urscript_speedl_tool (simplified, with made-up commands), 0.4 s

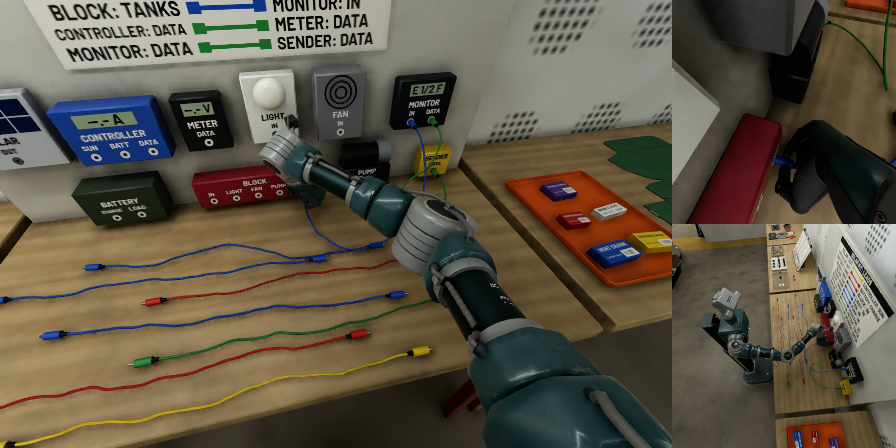R -96 495 603, -45 81 38, 89 41 18, 1, tips 15 35 105, 18 58 108, 7 45 62, -10 44 55, -22 42 51. Base. Head -12 45. Camera 521, 0 71 71, 100 0 0

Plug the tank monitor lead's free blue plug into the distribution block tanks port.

speedl(in_tool([-0.013, 0.000, -0.009, 0.00, 0.00, 0.00]), a=5)
rq_move(236)
set_thumb([-0.003, -0.010, 0.001])
set_index([-0.001, 0.013, -0.001])
set_middle([0.000, 0.000, 0.000])
set_ring([0.000, 0.000, 0.000])
set_little([0.000, 0.000, 0.000])
set_base([0.001, 0.000, 0.002])
set_head([0.00, 0.00])
